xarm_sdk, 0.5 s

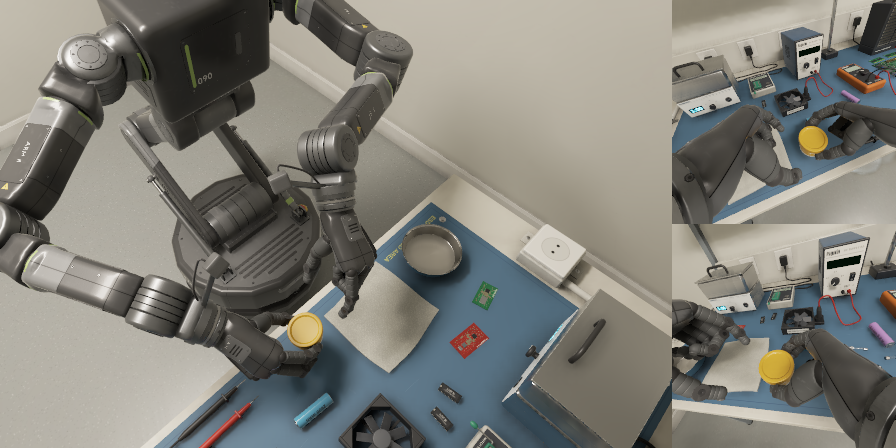R 631 -252 62, 10 73 -67, 98 -17 -4, 41, tips 15 20 124, 24 76 125, 6 75 125, -10 42 56, -22 41 51. L 623 -188 108, 1 -47 -88, -100 4 -4, 45, tips 15 -6 124, 15 -88 125, 6 -44 75, -10 -40 66, -22 -39 60. Camera 856 -394 748, -41 40 -82, 70 71 0
right.set_servo_cartesian([631.3, -252.1, 61.8, -177.0, -47.8, 78.0])
right.set_gripper_position(360)
right.move_thumb(15.3, 19.9, 124.2)
right.move_index(24.0, 76.5, 125.3)
right.move_middle(6.4, 74.6, 124.9)
right.move_ring(-10.2, 42.0, 56.0)
right.move_little(-21.9, 41.3, 51.1)
left.set_servo_cartesian([622.9, -188.1, 107.8, -177.7, -28.0, -93.5])
left.set_gripper_position(397)
left.move_thumb(15.4, -5.7, 124.3)
left.move_index(14.7, -87.5, 125.3)
left.move_middle(6.1, -43.5, 74.8)
left.move_ring(-10.0, -40.1, 66.4)
left.move_little(-21.6, -39.1, 60.0)

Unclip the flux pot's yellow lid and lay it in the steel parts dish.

right.set_servo_cartesian([621.7, -218.9, 62.6, -176.9, -47.9, 78.0])
right.set_gripper_position(226)
right.move_thumb(19.3, 59.8, 109.2)
right.move_index(21.7, 53.4, 119.5)
right.move_middle(5.1, 56.7, 119.0)
right.move_ring(-10.6, 43.3, 55.4)
right.move_little(-21.6, 41.6, 50.5)
left.set_servo_cartesian([623.0, -188.2, 107.7, -177.7, -28.0, -93.4])
left.set_gripper_position(394)
left.move_thumb(15.3, -5.5, 124.3)
left.move_index(15.2, -87.9, 125.2)
left.move_middle(6.1, -43.6, 75.1)
left.move_ring(-10.1, -40.0, 66.4)
left.move_little(-21.3, -39.1, 60.2)
